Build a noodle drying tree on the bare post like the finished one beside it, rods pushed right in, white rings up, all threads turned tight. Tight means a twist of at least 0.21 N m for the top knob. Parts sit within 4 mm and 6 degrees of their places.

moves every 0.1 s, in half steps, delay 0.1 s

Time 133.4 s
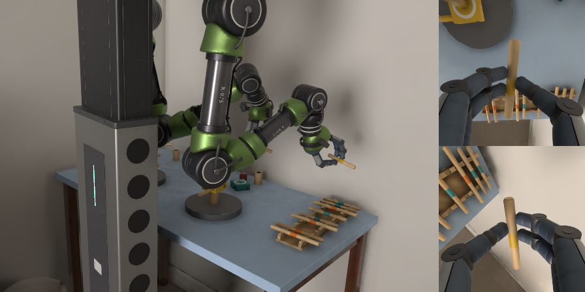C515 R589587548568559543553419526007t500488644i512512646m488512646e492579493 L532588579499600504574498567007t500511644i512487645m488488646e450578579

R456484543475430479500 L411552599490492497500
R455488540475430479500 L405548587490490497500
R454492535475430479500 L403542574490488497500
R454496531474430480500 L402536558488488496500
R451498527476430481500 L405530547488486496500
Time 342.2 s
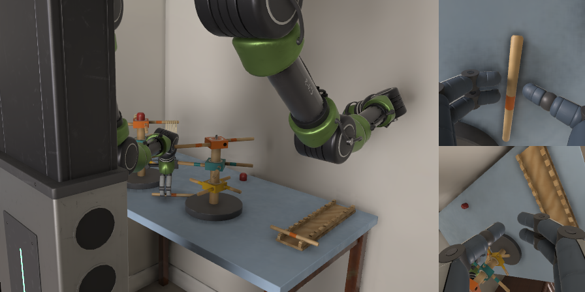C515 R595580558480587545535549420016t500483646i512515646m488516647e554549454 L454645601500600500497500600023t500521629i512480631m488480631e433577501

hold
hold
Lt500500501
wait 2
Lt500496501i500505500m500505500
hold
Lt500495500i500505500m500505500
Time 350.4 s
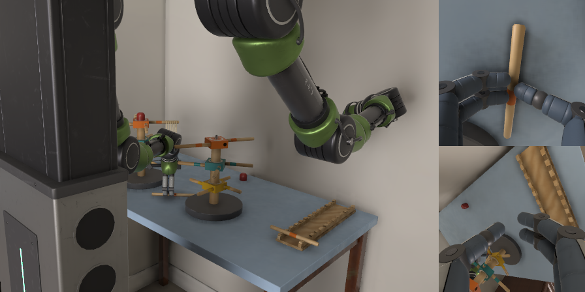C515 R595580558480587545535549420016t500483646i512515646m488516647e555549454 L457644602500600500497500600003t500511628i512491630m488491630e433577501

Lt500498499m500501499
Lt500499502i500502501m500502501
Lt500497502i500503501m500504501
Li500503501
Lt500499500i500501500m500501500
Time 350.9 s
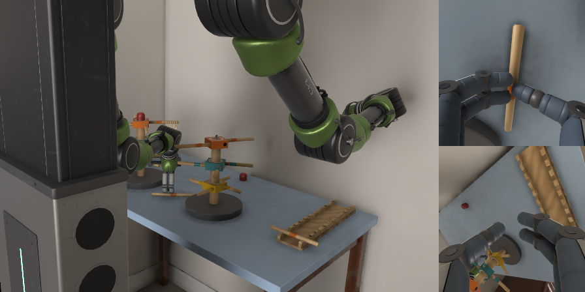C515 R595580558480587545535549420016t500483646i512515646m488516647e554549454 L457642602500600500497500600000t500508629i512493630m488493631e433577501

Lt500497498i500502499m500502499
Lt500496498i500503499m500503499
Lt500497498
Lm500502499
Lt500500499i500500499m500499499
Lt500507500i500493500m500493500
Lt500513501i500487501m500487501
Lt500514501i500486501m500486501
Lt500510501
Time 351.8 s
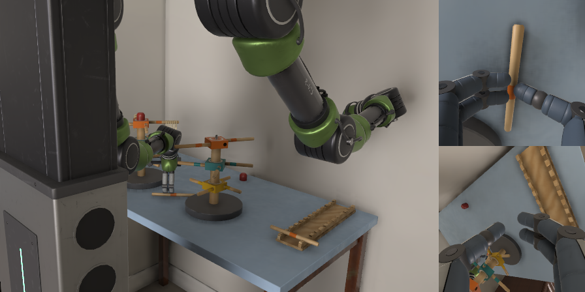C515 R595580558480587545535549420016t500483646i512515646m488516647e554549454 L457641602500600500497500600009t500513629i512488630m488488630e433577501

Lm500495500
hold
hold
L507498499
L520500501
L521506502
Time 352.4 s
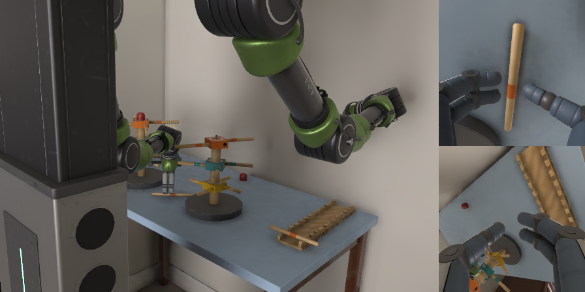C515 R595580558480587545535549420016t500483646i512515646m488516647e554549454 L457642602500600500497500600023t500521629i512481631m488481631e433577501

L515514501
L505518498
L501520498
L499516497
L498510499
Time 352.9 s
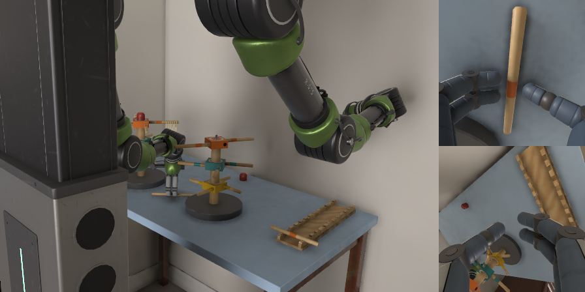C515 R595580558480587545535549420016t500483646i512515646m488516647e554549454 L460645602500600500497500600023t500521629i512481631m488481631e434576503

L499506497
hold
L499502497
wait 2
Lt500496501i500505500m500505500
hold
Lt500496501i500505500m500505500
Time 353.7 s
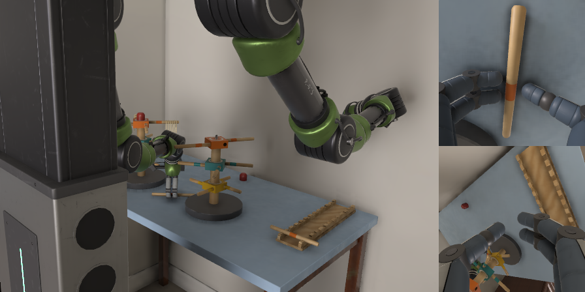C515 R595580558480587545535549420016t500483646i512515646m488516647e554549454 L460646602500600501497499600019t500519629i512482631m488482631e434576503

Lt500496500i500505500m500505500
Lt500495500i500505500m500505500
Li500505500m500505500
Lt500500501i500502500m500505500
Lt500499499i500501499m500501499
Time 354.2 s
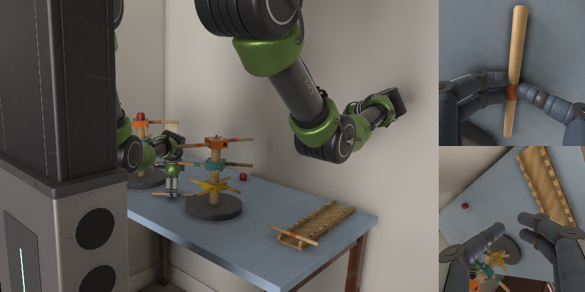C515 R595580558480587545535549421016t500483646i512515646m488516647e554549454 L460646602500600500497500600008t500513629i512488631m488488631e434576503

Lt500497498i500502498m500502498
hold
Li500503499
L499504497
L499506497
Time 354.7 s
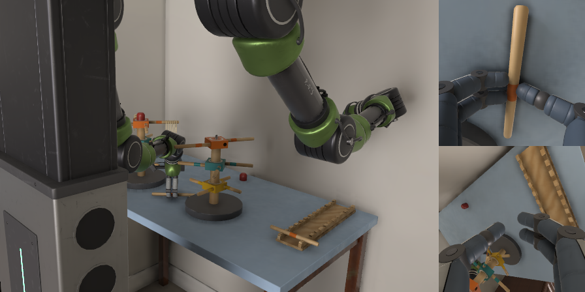C515 R595580558480587545535549420016t500483646i512515646m488516647e555549454 L460646602500600500497500600008t500513628i512489630m488489630e434576503

hold
hold
hold
L498502495
L498498495
L498492495
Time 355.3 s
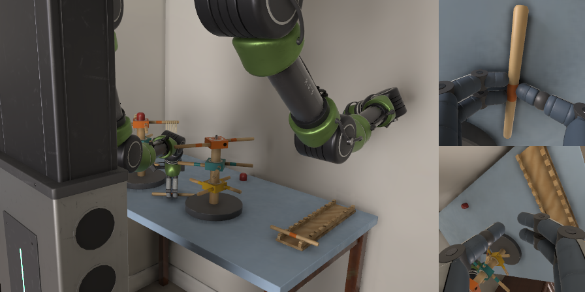C515 R595580558480587545535549421016t500483646i512515646m488516647e555548454 L460646602500600500497500600007t500513628i512489630m488489630e434576503

L499486497
L499480497
L499478497m500502499
L499482497t500498500m500502500
hold
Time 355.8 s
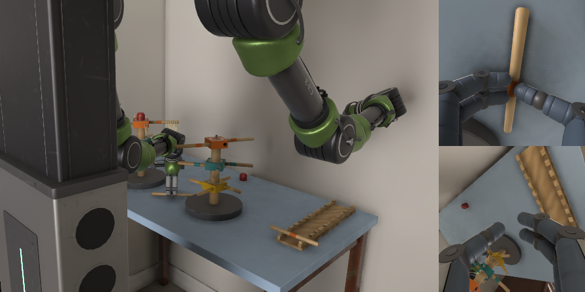C515 R595580558480587545535549420016t500483646i512515646m488516647e554549454 L460644602500600500497500600003t500511628i512491630m488490630e434576502

Lt500499502i500502501m500502501
Lt500497502i500504501m500504501
Lm500504501
Lt500496500i500503500
Lt500498499i500502499m500502499
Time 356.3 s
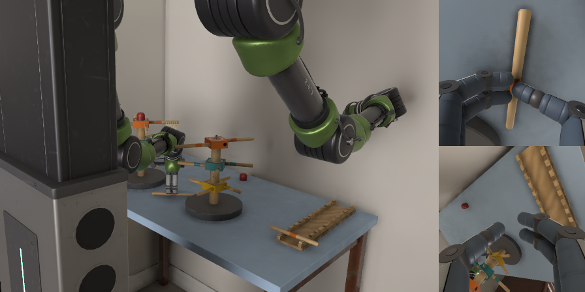C515 R595580558480587545535549420016t500483646i512515646m488516647e554549454 L460643602500600500497500600000t500508629i512494631m488494631e434576502

Lt500497498i500503499m500503499
Lt500497498m500503498
Lm500502499
Lt500502500i500498500m500497500
Lt500509501i500490501m500490501
Lt500514501i500486500m500486500
Lt500512501i500487500m500487500
Lt500508500
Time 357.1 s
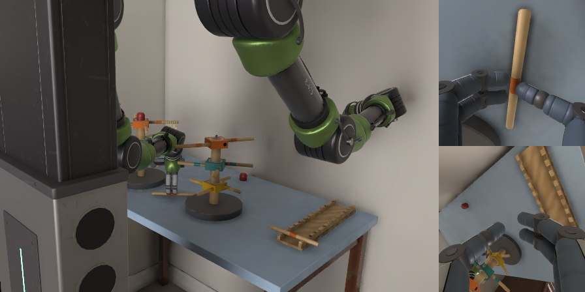C515 R595580558480587545535549420016t500483646i512515646m488516647e554549454 L460643602500600500497500600012t500515629i512487631m488487630e434576502

hold
Li500498500
hold
L499504502
L499510506500502500500
L499514506
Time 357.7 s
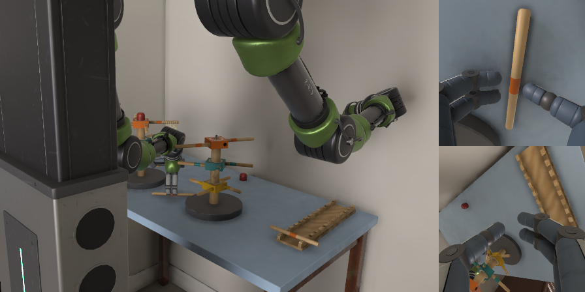C515 R595580558480587545535549420016t500483646i512515646m488516647e554549454 L460643602500600500497500600023t500521629i512481630m488481630e434576502

L499514502
L498512499
L499508497
hold
hold
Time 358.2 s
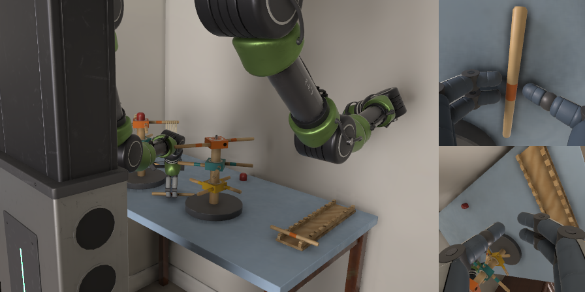C515 R595580558480587545535549420016t500483646i512515646m488516647e554549454 L460646603500600500498500600023t500521629i512481630m488481630e434576504

hold
Lt500495500i500505500m500505500
hold
Li500505500
Lt500496500i500505500m500505500
Lt500496500i500505500m500505500
Lt500496501i500505500m500505500
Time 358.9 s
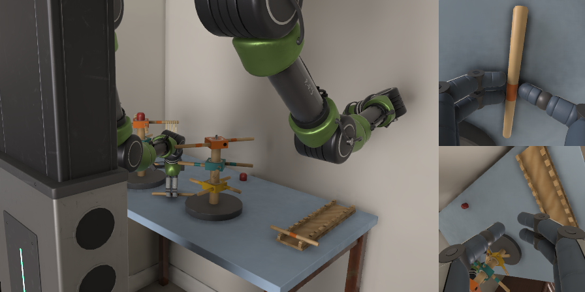C515 R595580558480587545535549420016t500483646i512515646m488516647e554549454 L460646603500600500498500600013t500516629i512486631m488486630e434576504

Lt500498501i500505500m500505500
Lt500499499i500501499m500501499
Lt500498498i500502498m500502498
Lm500501498
L496500498500498500500t500496499i500503499m500502499
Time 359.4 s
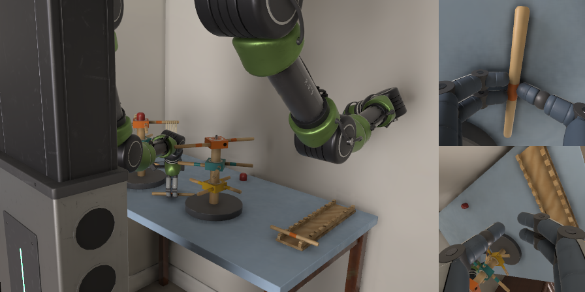C515 R595580558480587545535549420016t500483646i512515646m488516647e555549454 L460646603500600500498500600008t500514629i512489631m488489631e434576504

L489498495500496500500
L480498490500492500500
L471500486500490500500
L464500482500486500500
L458500477500484500500
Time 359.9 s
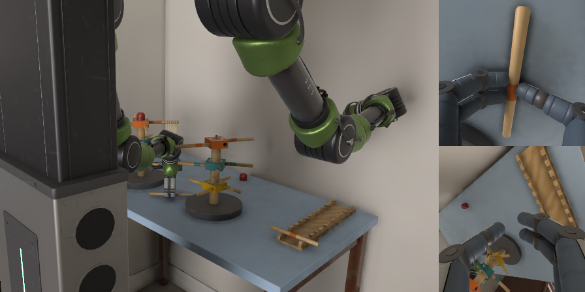C515 R595580558480587545535549420016t500483646i512515646m488516647e554549454 L457646602500600500494500600007t500513629i512489631m488489631e434576502

L457500474500482500500
L456500471500482500500
L459500471500480500500
L460500469500480500500
L462500468500480500500
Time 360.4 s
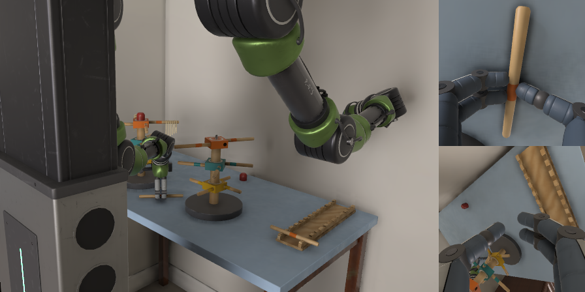C515 R595580558480587545535549420016t500483646i512515646m488516647e555549454 L448646597500600500481500598007t500513629i512489631m488489631e431578496

L463500466500482500500
L463500466500482500500
L464500464500482500500
L464500464499484502500
L464500464499484502500
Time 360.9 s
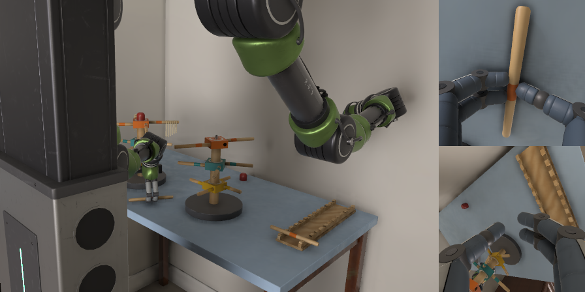C515 R595580558480587545535549420016t500483646i512515646m488516647e555549454 L440646590501600500467500594007t500513629i512489631m488489631e429579489

L465500467500486500500
L464500464500488500500
L466500465500490500500
L466500465500492500500
L468500466500492500500
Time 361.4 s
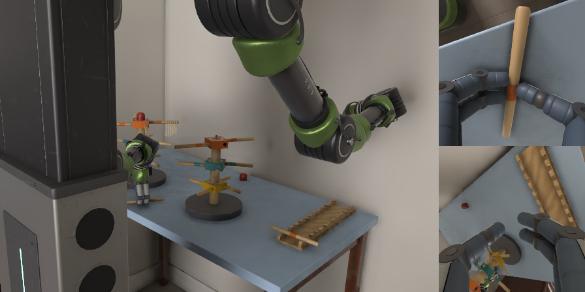C515 R595580558480587545535549420016t500483646i512515646m488516647e555548454 L433646583500600500458500591007t500513629i512489631m488489631e427580481

L470500467
L472500471500496500500
L477500475
L481500479
L487500482
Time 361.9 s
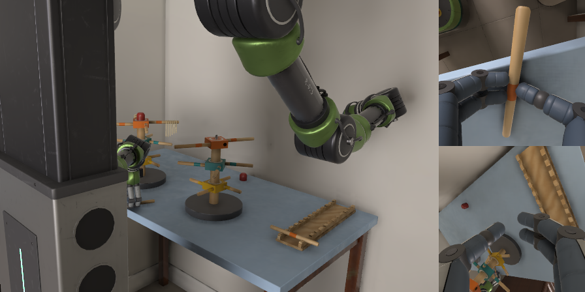C515 R595580558480587545535549421016t500483646i512515646m488516647e555548455 L426646576500600500454500589007t500513629i512489631m488489631e426580475

L490500488
L495500493
hold
hold
hold
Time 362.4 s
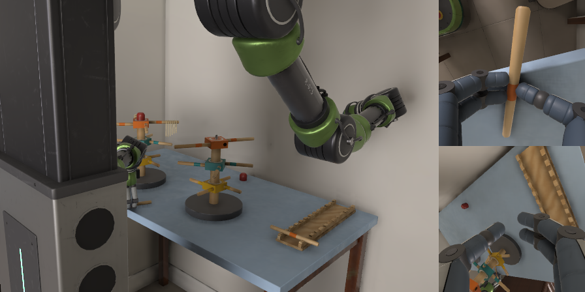C515 R595580558480587545535549420016t500483646i512515646m488516647e555548455 L425646574500600500454500589007t500513629i512489631m488489631e426580472

Lt500498499i500502499m500501499
L499500497500498500500t500500501i500501500m500501500
Lt500502500i500498500m500498500
Lt500503500i500497500m500497500
Lt500504500i500496500m500496500
Lt500507500i500493500m500494500
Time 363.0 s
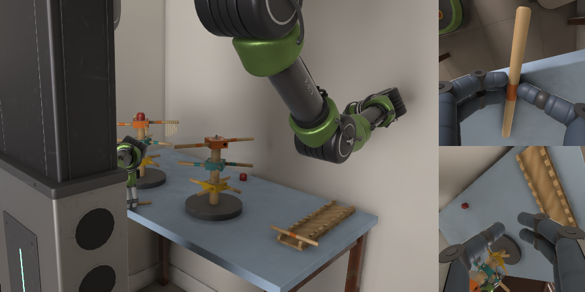C515 R595580558480587545535549421016t500483646i512515646m488516647e555548455 L425646574500600500453500588011t500515629i512487631m488486631e426580472

Lt500508501
Lt500508501m500496500
Lt500506501
hold
hold
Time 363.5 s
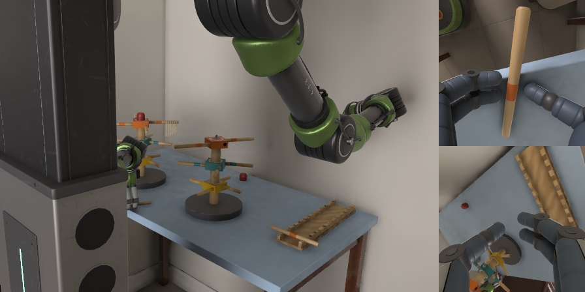C515 R595580558480587545535549421016t500483646i512515646m488516647e555548455 L425646574500600500453500588026t500523629i512481631m488481631e426580472

hold
L498496499t500501501
L498488499t500500501
L495476497500502500500
L486462493500504500500t500497500
L475448488500506500500
L466440483
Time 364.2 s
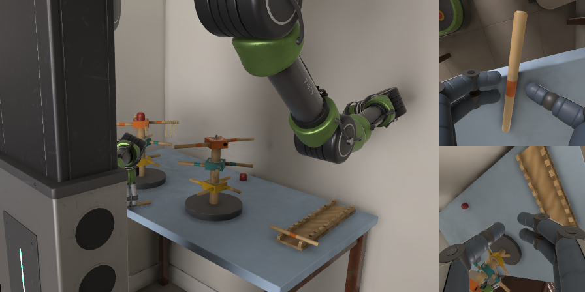C515 R595580558480587545535549420016t500483646i512515646m488516647e555548455 L424643574500600500454500589026t500523630i512481631m488480631e426580472

L468446484
L475462488t500499500
L487480491
hold
hold
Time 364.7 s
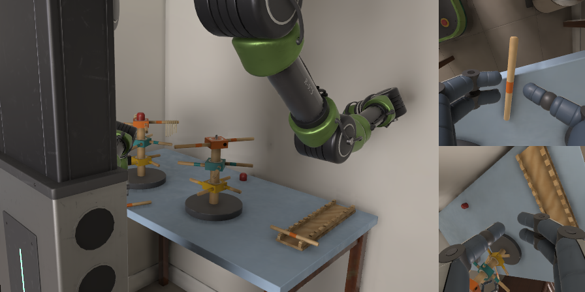C515 R595580558480587545535549420016t500483646i512515646m488516647e555548455 L418633571500600500456500590023t500521630i512481631m488480631e426580468

hold
hold
Lt500507507i500494506m500494506
Lt500524516i500477515m500477515
Lt500542516i500458516m500458516
Lt500543509i500453509m500453509
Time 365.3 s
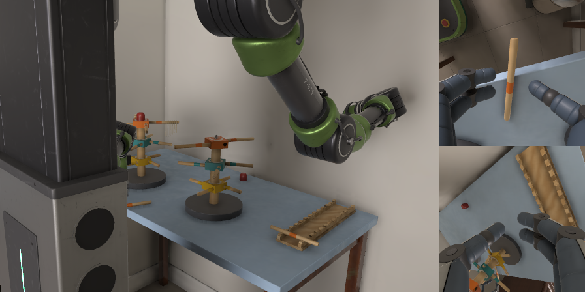C515 R595580558480587545535549420016t500483646i512515646m488516647e555548455 L418633571500600500456500590050t500535641i512468642m488467642e426580468

Lt500529502
Lt500516498i500483498
Lt500508499
Lt500504499
R499498497501498498500 Lt500496500i500504500m500504500
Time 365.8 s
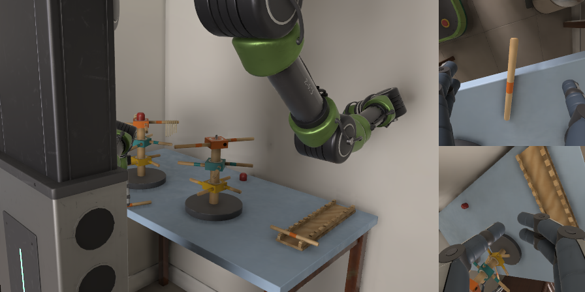C515 R595580558480587545535549420016t500483646i512515646m488516647e555548455 L418633571500600500456500590126t500575646i512426647m488427647e426580468

R496502496504492493500 Lt500488500i500512500m500511500
R490508493508484484500 Lm500511500
R484516488513472473500 Lt500490499i500510499m500510499
R478520485517462466500 Lt500490499i500510499m500510499
R475524483520454459500 Lt500489500i500510500m500511500
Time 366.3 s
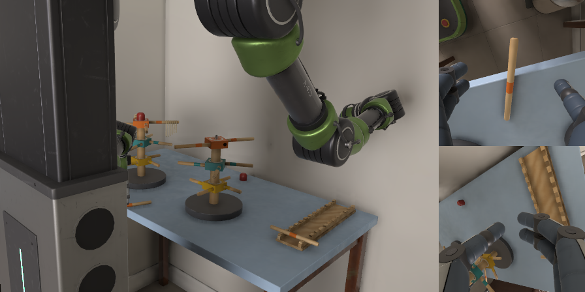C515 R594582557485586548549549428016t500483646i512515646m488516647e554550454 L418633571500600500456500590104t500561646i512440647m488440647e426580468

R475526483522448455500 Lt500488500i500511500m500512500
R474528480523446453500 Lt500488500i500512500m500512500
R474530480524446452500 Lt500488500i500511500m500512500
R474528480524446452500 Lt500488500i500512500m500512500
R474528480525446454500 Lt500488500i500512500m500512500
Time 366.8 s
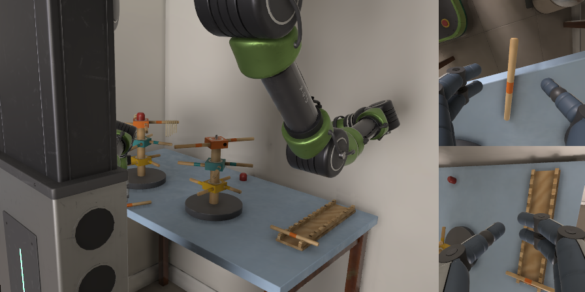C515 R588588554494581558586534462016t500483646i512515646m488516647e550555450 L418633571500600500456500590070t500544646i512457647m488458647e426580468

R475526479525444454500 Lt500488500i500512500m500512500
R475528479523444453500 Lt500488500i500512500m500512500
R475526479523444453500 Lt500488500i500512500m500512500
R475526479523444453500 Lt500488500i500512500m500512500
R476526477522444455500 Lt500495499i500504499m500504499
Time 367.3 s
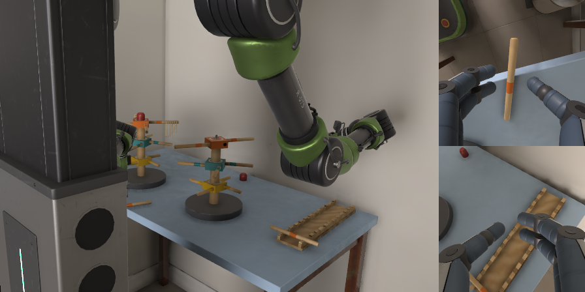C515 R583594550494572570600503506016t500483646i512515646m488516647e547559447 L418633571500600500456500590035t500526646i512474647m488475647e426580468

R476524477522442455500 Lt500486495i500511497m500511497
R477522475521442457500 Lt500497499i500502499m500502499
R477522475521442457500 Lt500488497i500510498m500509498
R477522475521440457500 Lt500504503i500500502m500498502
R476520477520440459500 Lt500497499i500504499m500504499
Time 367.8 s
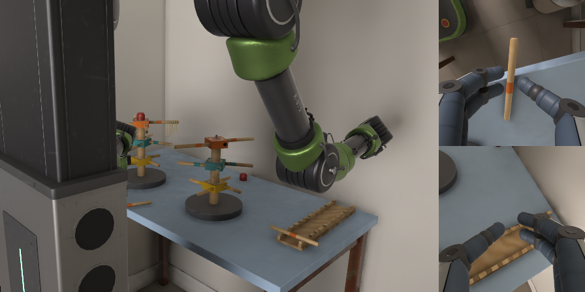C515 R578600545485562577583467544016t500483646i512515646m488516647e545561445 L418633571500600500456500590012t500513643i512484645m488485645e426580468

R477520475519438458500 Lt500507502i500497501m500497501
R478518476519438458500 Lm500498501
R478518476518438460500
R478516476518438460500 Lt500502501i500498501m500498501
R480516477517438461500
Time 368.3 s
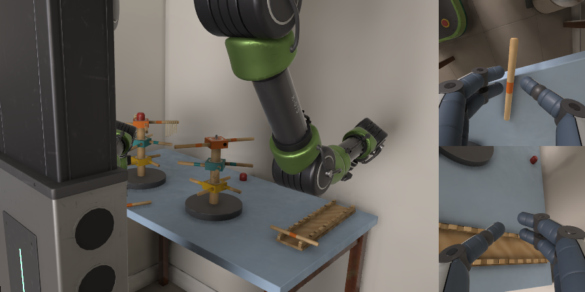C515 R573604540468559574541438567016t500483646i512515646m488516647e543563444 L418633571500600500456500590020t500519645i512482646m488482646e426580468

R482514478515438461500
R482514478515436461500
R482514478513436460500
R485514477512436462500
R485514477512436462500
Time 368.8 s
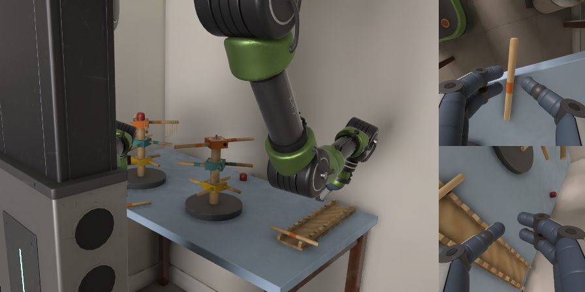C515 R569608535453563562488426566016t500483646i512515646m488516647e540564444 L418633571500600500456500590021t500520646i512481647m488482647e426580468

R487514478512434463500
R487514478510434462500
R488512479510434462500
R487512478508434462500
R488512479507434463500
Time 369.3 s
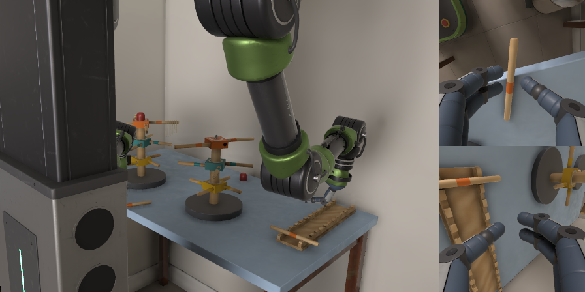C515 R566611530446573541439432541016t500483646i512515646m488516647e537565444 L418633571500600500456500590021t500520646i512481647m488482647e426580468

R487512480507434463500
R487512482507434463500
R487512482506434465500
R487512482504434464500
R487512482504434464500
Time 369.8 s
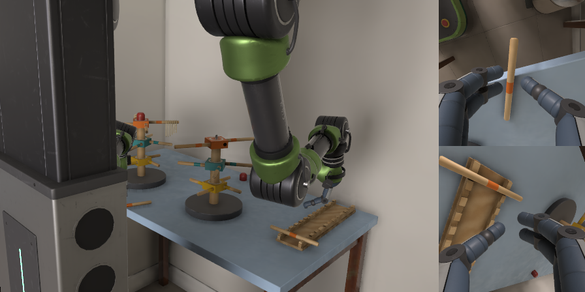C515 R563615526453586519412452499016t500483646i512515646m488516647e531568442 L418633571500600500456500590021t500520646i512481647m488482647e426580468

R485514481503434463500
R487514482502432465500
R487516482502432465500
R486518484502434465500
R486522484502438465500
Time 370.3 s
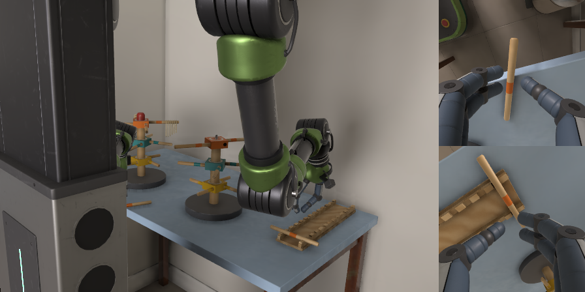C515 R561618522473596501415476453016t500483646i512515646m488516647e525572437 L418633571500600500456500590021t500520646i512481647m488482647e426580468

R487526485501442467500
R488534488500454473500
R491538491501466480500
R495530493
R498516495500492496500
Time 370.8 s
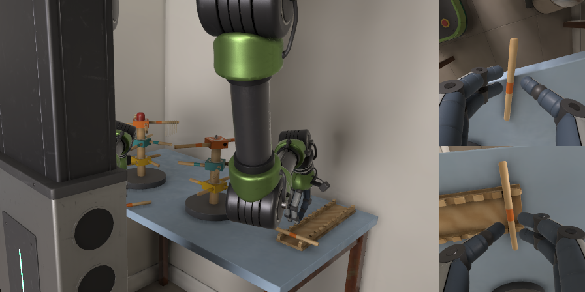C515 R559625520494600495434492425016t500483646i512515646m488516647e519575430 L418633571500600500456500590021t500520646i512481647m488482647e426580469

R499504497
hold
hold
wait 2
R501510498 L500506496500498500500
R501520498 L500516496
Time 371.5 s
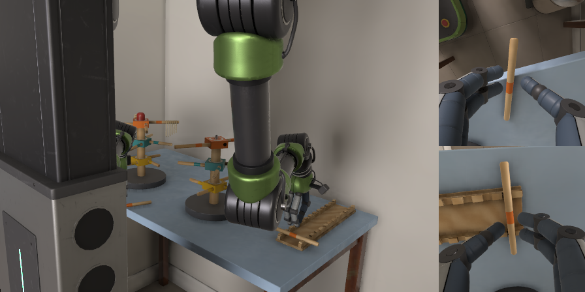C515 R559627520496600494436493424016t500483646i512515646m488516647e518576429 L418633571500600500456500590021t500520646i512481647m488482647e426580469

R501532498 L502524496
R499536497 L501528498
R499538497 L501534498
R499538497t500501500m500499500 L499536497
R499530497t500504499i500498500m500497499 L499530497
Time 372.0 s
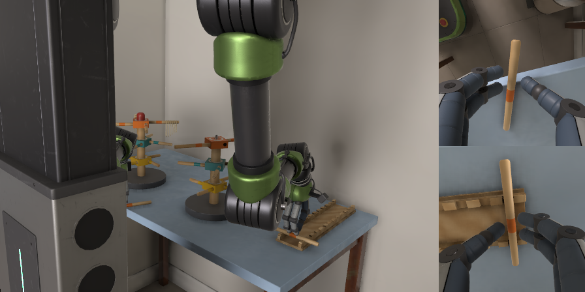C515 R559634520495600494436493424016t500483646i512515646m488516647e518576429 L418639571500600500455500589021t500520646i512481647m488482647e426580468

R501520498t500501500i500501500m500499500 L499520497
R501510498t500504498i500497499m500496499
R501504498t500499500i500499500m500500501 L499504497
hold
Ri500500501m500501500 Lt500496500i500504500m500503500
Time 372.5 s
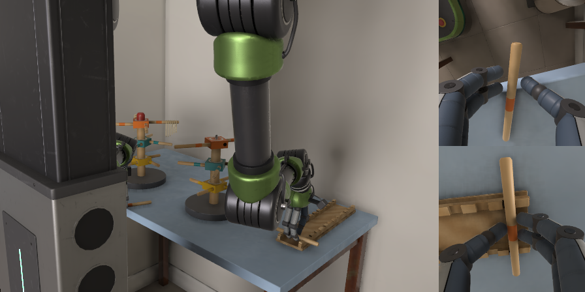C515 R559638520495600494436493424011t500485645i512514646m488514647e518576429 L418643570500600500455500589021t500520646i512481647m488482647e426580469

Lt500497499i500502499m500502499
Lt500497500i500503500m500503500
Lt500497499i500502499m500503499
Lt500493498i500505499m500505499
Lt500499500i500501500m500501500
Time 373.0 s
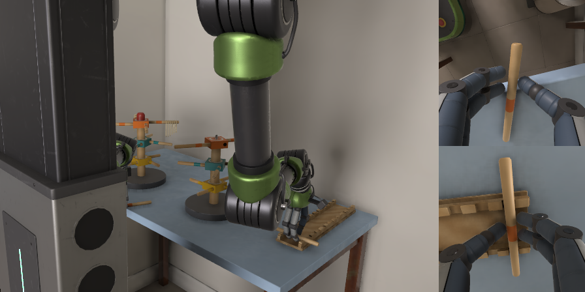C515 R559638520495600494436493424013t500484645i512514647m488514646e518576429 L418643570500600500455500589014t500516645i512485646m488485646e426580468

Rt500503500i500495499m500496500 Lt500496499i500503499m500503499
Rt500504500 Lt500493497i500506498m500506498
Ri500495500m500495500 Lt500491496i500507497m500507497
Rt500501500i500499500m500499500 Lt500491497i500507498m500507498
Rt500504498i500496498m500496498 Lt500492497
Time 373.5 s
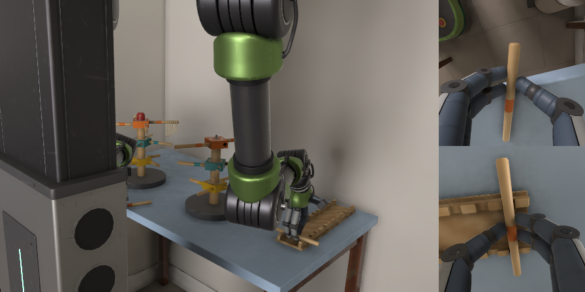C515 R559638520495600494436493424009t500486646i512512647m488512647e518576429 L418643570500600500455500589008t500512644i512487645m488487645e426580468

Rt500509496i500493497m500493497 L500498500
Rt500511495i500491496m500491496 Li500507498m500508498
Rm500492497 Lt500492497
Rt500511496
Rt500510496
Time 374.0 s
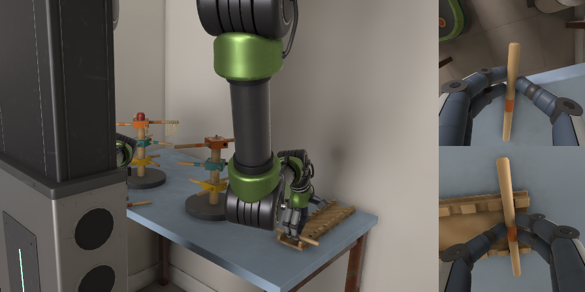C515 R559638520495600494436493424007t500487645i512511646m488511646e518576429 L418643571500600500455500589008t500512644i512487646m488488646e426580469

Rm500491497
hold
R499494497 L501496498
R499474497 L504486502
R498450499 L508470506500498500500
R497428501 L519444512497492492500
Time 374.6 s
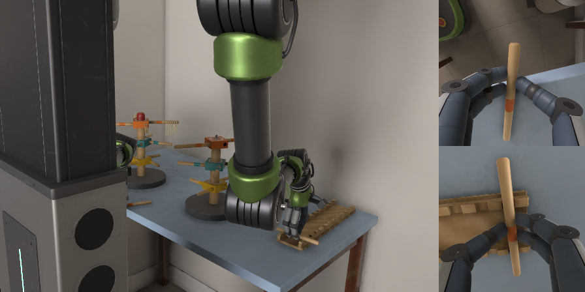C515 R559637519495600494436493424007t500487645i512511646m488511647e518576429 L418642571500600500455500589008t500512644i512487646m488488646e426580469

R494416504 L532422516494484481500
R490426506501502498500 L547406517487472467500
R487442509501504498500 L560402514484462456500
R484458510501506498500 L566400511479456447500
R482464509501506498500 L570398508478454445500
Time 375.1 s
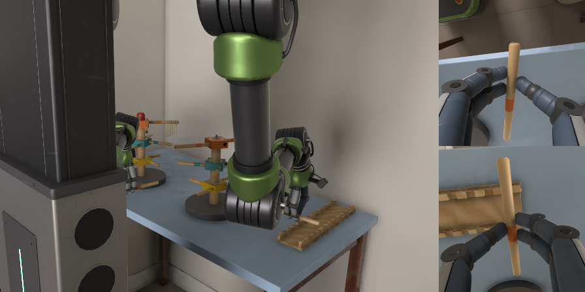C515 R557622521496600495435494424007t500487645i512511646m488511647e518575430 L426626574517598495443513581008t500512644i512487646m488488646e426580476

R481468511501506498500 L570394508477454444500
R479470512501506498500 L570394508477454444500
R479472512502506496500 L570396512477452446500
R478472513502508496500 L568402516477448448500
R476470513504508497500 L564412523479446452500
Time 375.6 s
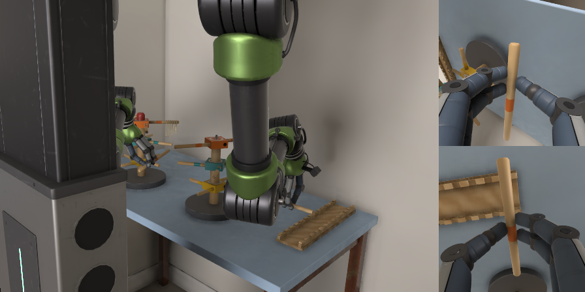C515 R553615524498600496431495428007t500487645i512511646m488511647e517575432 L443604576557582494433551553008t500512644i512487646m488488646e426579489

R476468513504508497500 L561424530480444454500
R474470512502508496500 L557438537480442459500
R476470513502508496500 L556448544481438462500
R476470513502508496500 L552460548480436463500
R476470513502506496500 L550468552479434465500
